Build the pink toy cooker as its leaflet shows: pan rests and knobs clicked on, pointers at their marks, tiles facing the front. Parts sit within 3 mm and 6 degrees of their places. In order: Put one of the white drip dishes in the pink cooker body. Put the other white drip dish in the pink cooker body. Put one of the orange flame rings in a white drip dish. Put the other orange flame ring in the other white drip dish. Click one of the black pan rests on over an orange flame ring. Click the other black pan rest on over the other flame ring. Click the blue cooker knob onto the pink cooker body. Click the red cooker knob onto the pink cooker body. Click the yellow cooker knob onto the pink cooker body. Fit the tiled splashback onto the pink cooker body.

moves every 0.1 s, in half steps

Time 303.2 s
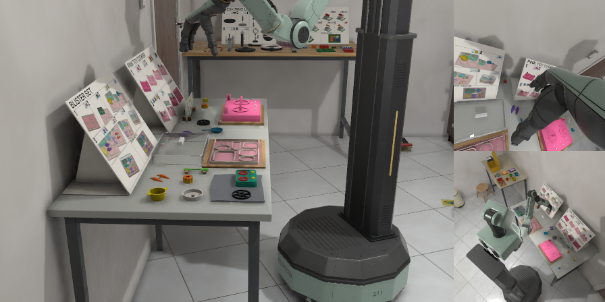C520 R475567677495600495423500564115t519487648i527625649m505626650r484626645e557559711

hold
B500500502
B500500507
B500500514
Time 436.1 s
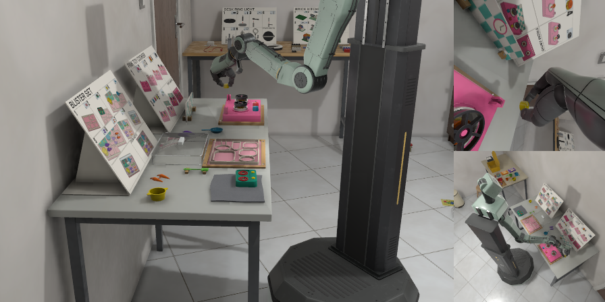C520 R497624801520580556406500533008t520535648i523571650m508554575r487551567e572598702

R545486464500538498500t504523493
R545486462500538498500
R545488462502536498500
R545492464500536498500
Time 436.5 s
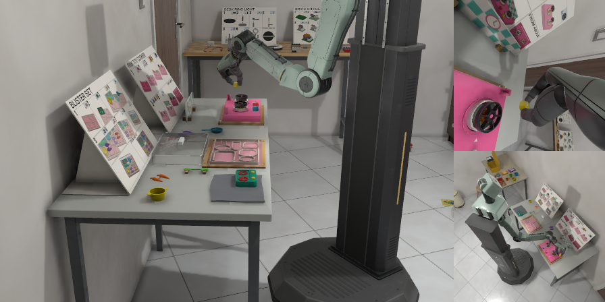C520 R508620792534580549418499558008t520535648i523571650m508554575r487551567e575600695

R547494463500536498500
R547498463500536498500
R547504463500536498500
R545510464500536498500
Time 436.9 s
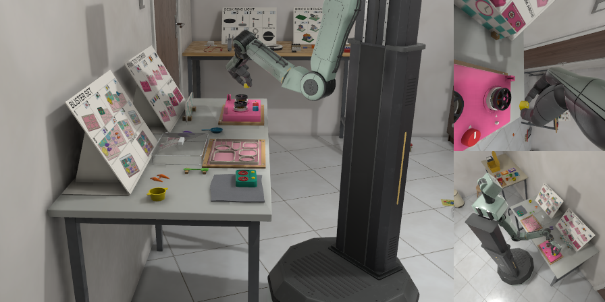C520 R519620784546580538437499578008t520535648i523571650m508554575r487551567e578601691

R541524470500536498500t505523493
R534538475498536498500
R521538486498528498500
R506528495500516498500
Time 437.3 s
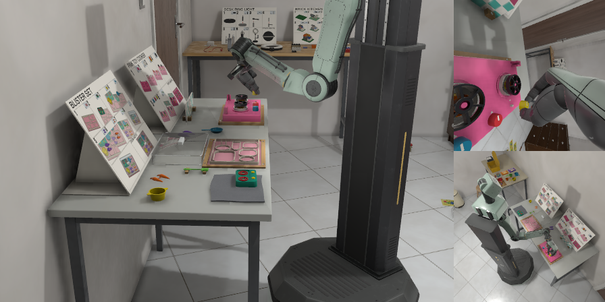C520 R527626778554580525458500591008t522535648i523571650m508554575r487551567e579601689

R500514498500508498500
hold
R500500500
hold
hold
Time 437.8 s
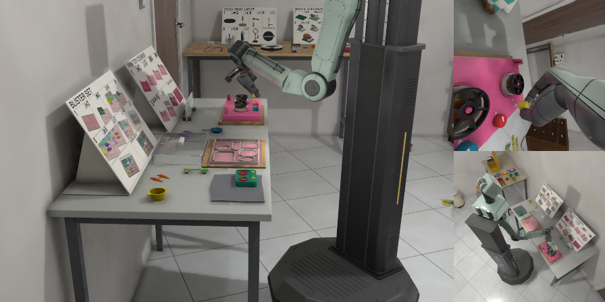C520 R527628778556580523461500592008t522535648i523571650m508554575r487551567e578601689

hold
hold
R502506502500496500500
R504512502
R502516502500498500500
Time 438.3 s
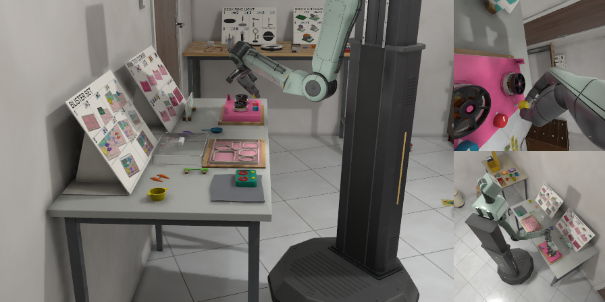C520 R527630778555580524460500592008t522535648i523571650m508554575r487551567e579601689

R500516500500498500500
R500514500
R500514500
R502514500
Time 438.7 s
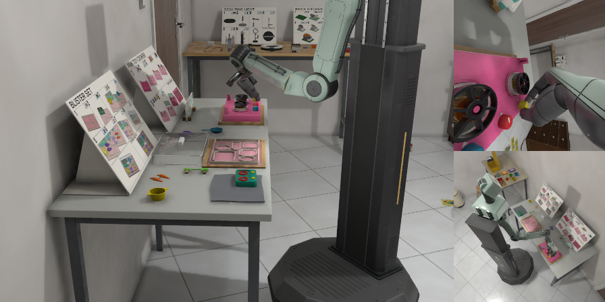C520 R527633778555580524459500591008t522535648i523571650m508554575r487551567e579602688

R502512500
R500512500
R500516500
R500520500
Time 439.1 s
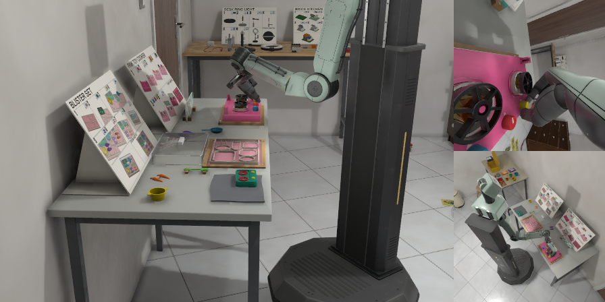C520 R527635778555580525459500591008t521535648i523571650m508554575r487551567e580602688

R500522500
R502522502t501523493
R502522502
hold
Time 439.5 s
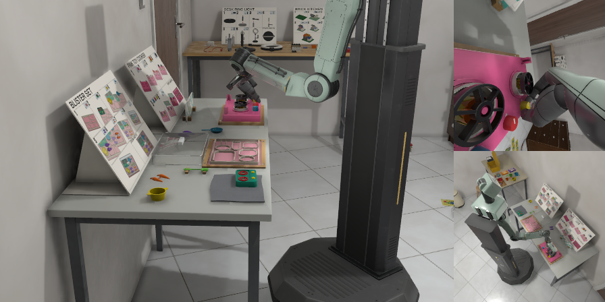C520 R527635778555580525459499591008t519535648i522570650m508554575r487551567e580602688

R502522502
hold
hold
R502512500t502512497i502488496
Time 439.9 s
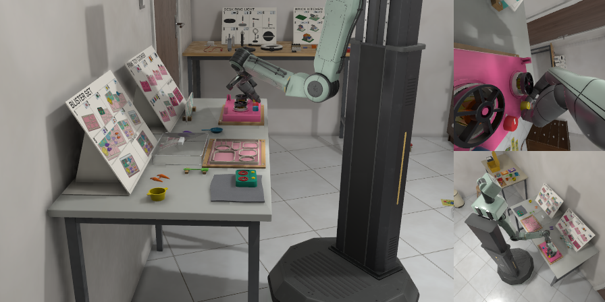C520 R527635778555580526460498591008t518535648i522570650m508554575r487551567e580602688

R502502500t501500500i500499500
R502498502t500499500i500501500
R502496502
R502486500t499500500i500501500
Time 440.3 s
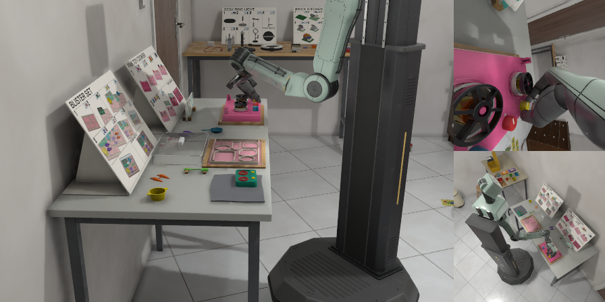C520 R527635778555580525459500591012t519532649i522572650m508554575r487551567e580602688

R502474502i500501500
R507462509t500496500i499505500m500500501r500500501
R514456521t500493500i498511500m500500502r500498506
R523456530t501490500i498514500m500499508r500497508
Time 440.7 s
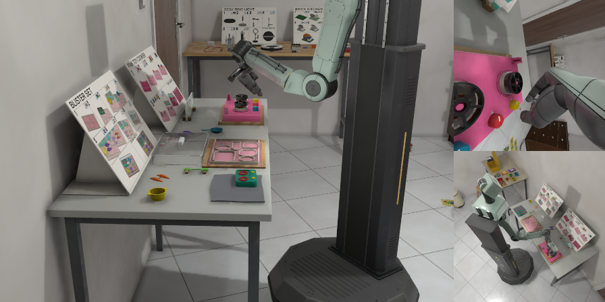C520 R528628780555580525459500591015t518531649i521575650m508554576r487551568e579601690

R527464536m500497508r500497508
R523476532t501497500i499506500m500498509r500499507
R516486521m500500507
R507494509t500501500
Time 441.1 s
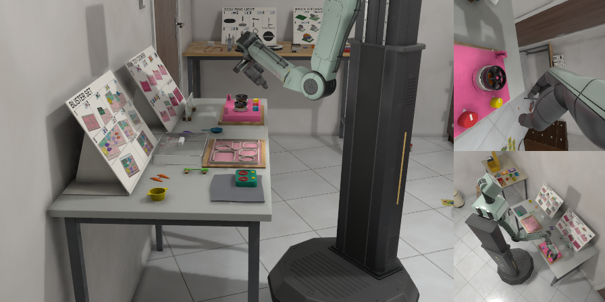C520 R534621787555580524459500591028t519523649i520588650m508551586r487548578e578601692

Rr500500501
Rm500501501r500500501
hold
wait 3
Rt500499500i500502500m500500501
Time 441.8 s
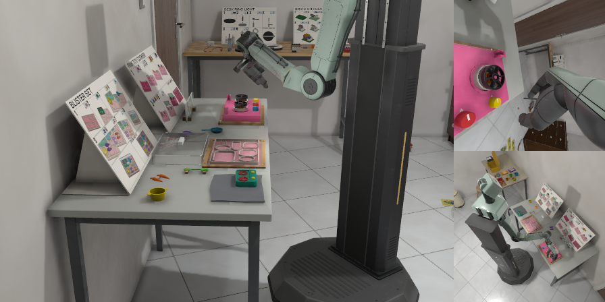C520 R534621787555580525459500591028t519523649i519588650m508553589r487548580e578601693

Rt500492502i501511502m499501511
Rt500479502i504523502m497517541
Rt500469499i507530499m496549556
Rt500472497i509525497m497563546
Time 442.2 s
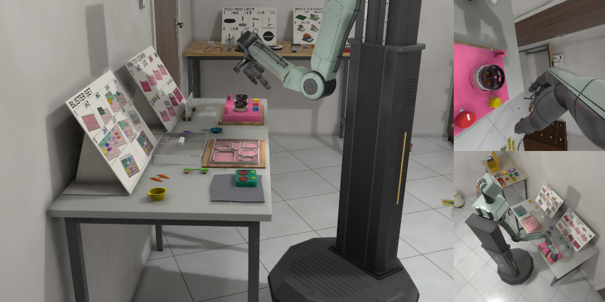C520 R534621787555580525459500591065t519505651i523610652m506567629r487548580e578601693

Ri508515497m502555521
Rm504531503
Rm503514500
hold
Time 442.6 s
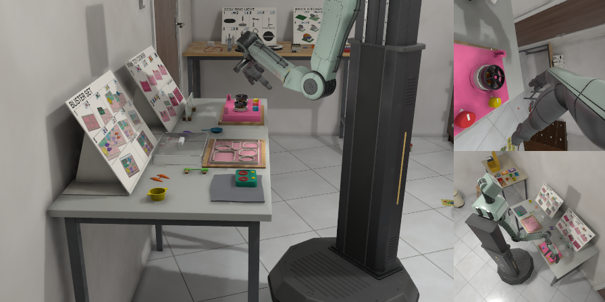C520 R534621787555580525459500591115t519487647i531626649m508624650r487548580e578601693

R498500498500498500500t500502501i500498501m500496500
R487500495500490500500t500505501i500494501m500491500
R473498489498480502500t500508501i500491501m500489500
R454498482498472502500t500511501i500490500m500489500
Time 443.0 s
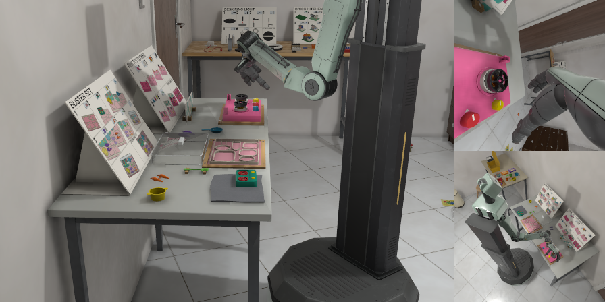C520 R529621786552580530450501586105t519492648i531617650m508616650r487548580e579601691

R436498478498466502500t501510501i500491500m500489500
R417498474498464502500t501507500i500490500m500489500
R407498471498464504500t500504499i500490500m500489500
R403498469498464504500t500502498i500490500m500489500
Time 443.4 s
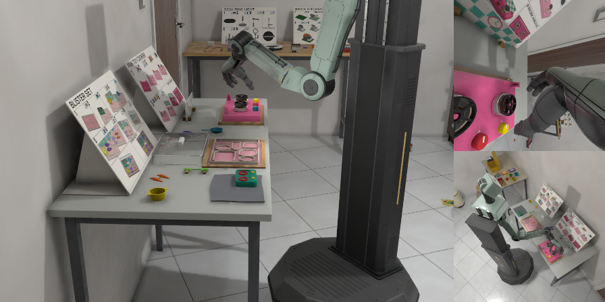C520 R510621780541581542428500569082t520502649i531605650m508602650r487548580e577601691

R403498469498466502500t500505500i500490500m500489500
R403500469496466502500t500509500i500490500m500489500
R403500469496464504500t500511500i500489500m500489500
R405500471496464504500t500510500i500489500m501495500
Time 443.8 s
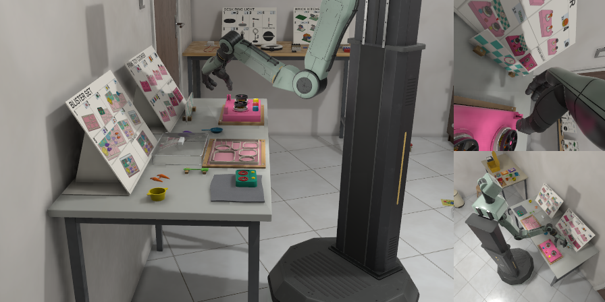C520 R488620774528583549412501548059t520512649i531592650m508588650r487548580e571599692

R403500471496464502500t500509500i500495500m501495500
R403502471496464502500t500510500i500495500
R407504473496464504500t500511500m500498500
R422504477496464504500t500502499i500496499m500498499
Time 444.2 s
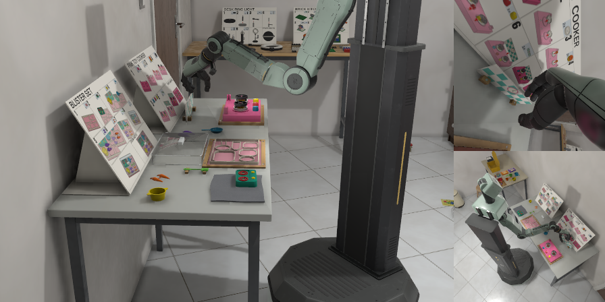C520 R466621768513584553403501523042t520524649i531586650m509585650r487548580e562597695

R438506482496466502500t500508499i499494499m499495499r500500498
R463508487498474502500t500502500i500499500m499500500r500501500
R481510494498486502500t500504500i500499500m500499500r500501500
R494506499498494502500i501503500m500503500r500500501
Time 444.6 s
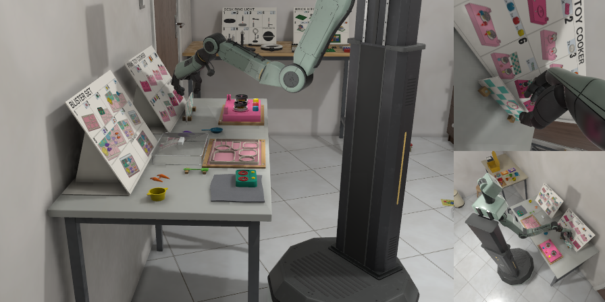C520 R459623765504585553400500507037t520527649i530583650m508583649r487549579e559595697

R498502500i500502500m500502500
hold
hold
hold
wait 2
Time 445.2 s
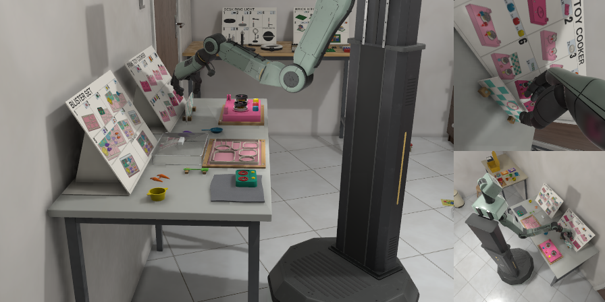C520 R458623765503585553400500506038t520528648i530585650m508585649r487549580e559595697

R500512500t500502500i500498500m500499500
R500524502t500504500i500496500m500496500
R500528502t500504500i500495500
R500528500t500504500i500495500m500496500
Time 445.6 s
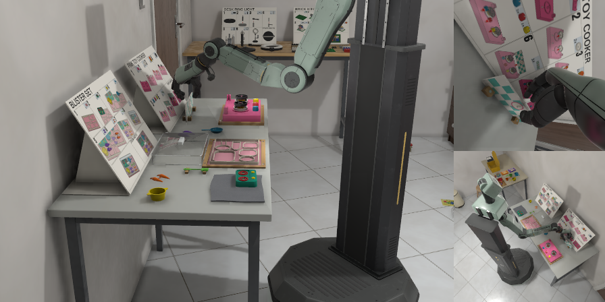C520 R458628766504585553400500507030t520531648i530581650m508582649r487549580e560595697

R500528500t500503500i500495500m500496500
R500528500t499503500i500495500m500496500
R502526500t499503500i500495500m500496500
R502522500t500504500i500495500m500496500
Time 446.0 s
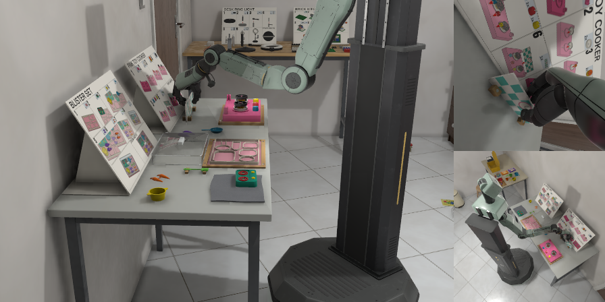C520 R459634766503585553400500507022t519535648i530575650m508577649r487549580e561596696

R500516500t500504500i500495500m500496500
R500508500t500504500i500495500m500496500
R500502500t500504500i500495500m500496500
Rt500504500i500495500m500496500
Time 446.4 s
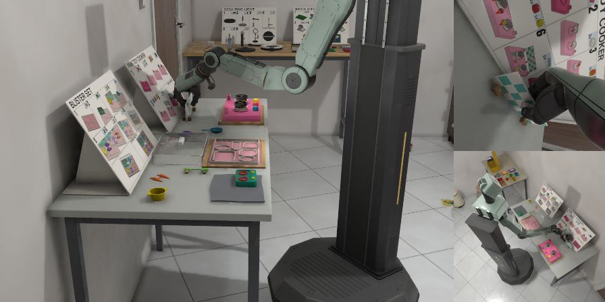C520 R458636766503585553400500507011t520540649i531569650m508572649r487549580e561596696

Rt500504500i500495500m500496500
Rt500504500i500495500m500496500
Rt500504500i500495500m500496500
Rt500499500i500499499m500496500
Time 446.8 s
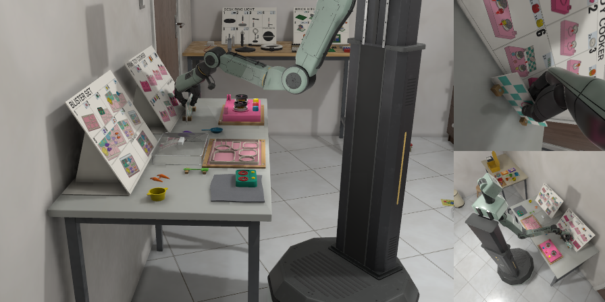C520 R459636766503585553400500507004t520543649i531565651m508568650r487549580e561596696

Rt500499500m500496500
Ri500500499m500496500
Rt500505499i500497500m500500499
R500492500t501510498i499495499m500499499r500500497
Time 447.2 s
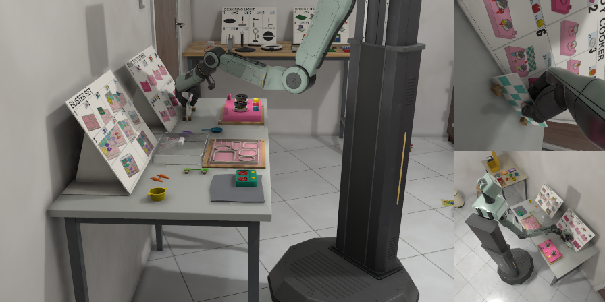C520 R459636766503585553400500507003t520542649i531564650m508564649r487549580e561596696

R500480500t501514496i498493498m500497498r500500496
R502460500t501513496i498492497m500496498
R512446499498500502500i498491497m500494497r500500497
R540444500496500502500r500500497
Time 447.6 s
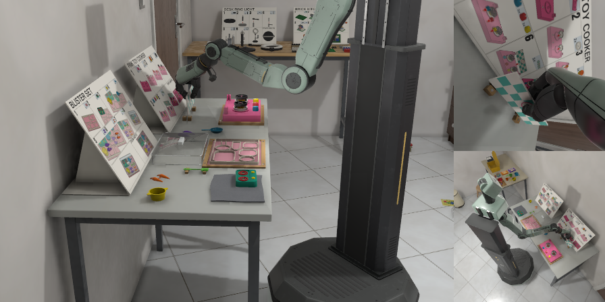C520 R461626766502585552400499506000t520545648i531563650m508565649r487549575e562596696

R570452499496500502500r500500497
R586460498496500502500r500500497
R590464497496500502500r500501497
R590468497
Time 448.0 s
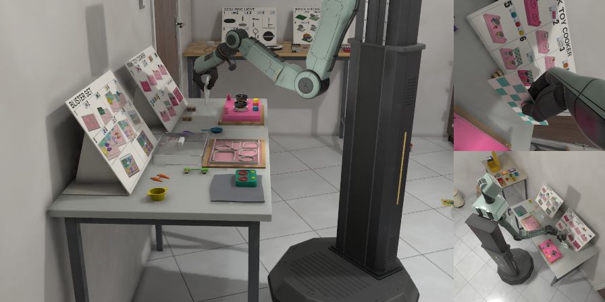C520 R479617765499587550400496506000t520544649i531563650m509565649r487549571e573600693

R588474498498500500500m499495498r500501497
R580480498496500500500
R568486498496502500500
R546498500496502500500r500501498
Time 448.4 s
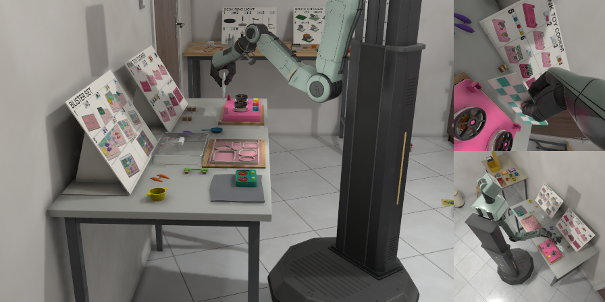C520 R494614764498587548400495506000t519544649i531563650m508565649r487550569e583602688

R524506500496500502500
R510506501
hold
hold
hold
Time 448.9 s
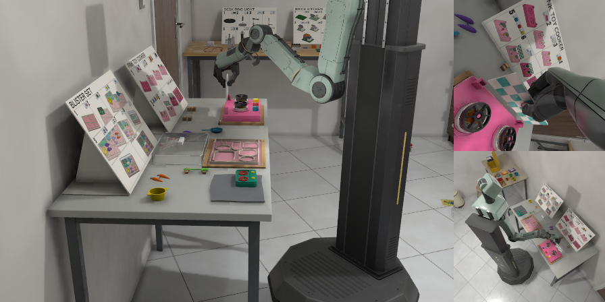C520 R498615764497588547400494506000t519544649i531563650m508565649r487551567e585602687

hold
R502508498498504500500
R504516498498508502500
R504516498
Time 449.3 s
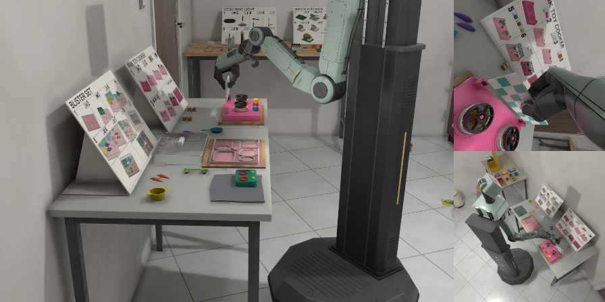C520 R498617764498589546401493509000t519544649i531563650m508565649r487551567e586603686

R502512498500502502500
R500510502
R500510504
R500506502
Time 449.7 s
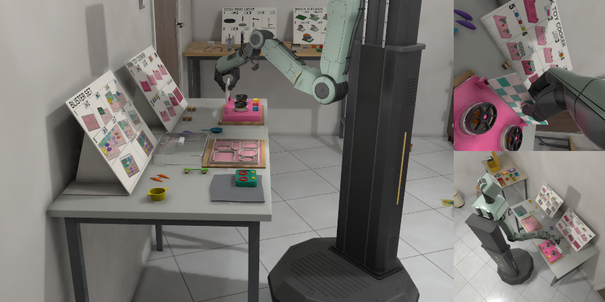C520 R498619765498589546401492510000t519544649i531563650m508565649r487551567e587603685

R500502500
hold
R500500500
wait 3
R500504502
R500508502498500500500
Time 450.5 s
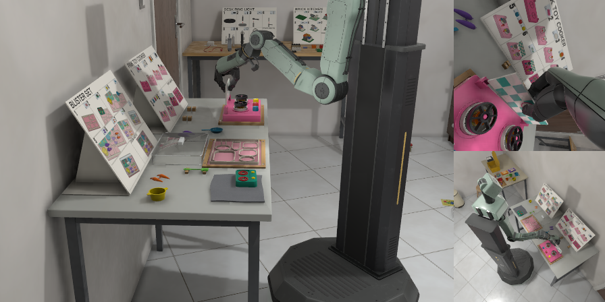C520 R498620765498589546401492510000t519544649i531563650m508565649r487551567e587603685

R500508502
R500510500502500500500
R500514496506500499500
R499516494508500499500
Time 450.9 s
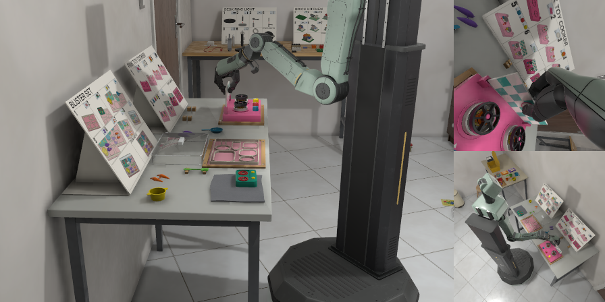C520 R498622765498588547401492510000t519544649i531563650m508565649r487551567e588603684

R501516494508500499500
R499516494508500499500
R500514496
R500510498
